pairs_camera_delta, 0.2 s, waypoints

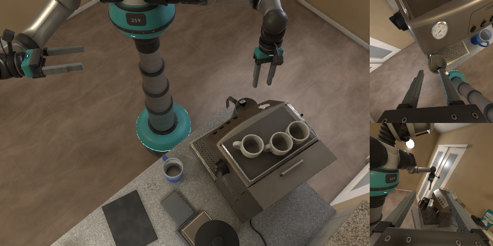R -293 -181 790, 98 -15 13, 20 69 -70, 80. L 268 -140 991, 4 66 75, -98 17 -9, 40. Camera 1165, -1 -43 -90

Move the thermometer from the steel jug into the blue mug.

R: position x=+0 y=+0 z=+0 | L: position x=-28 y=+13 z=+35 rotation rx=+3.2 ry=-3.9 rz=-7.6
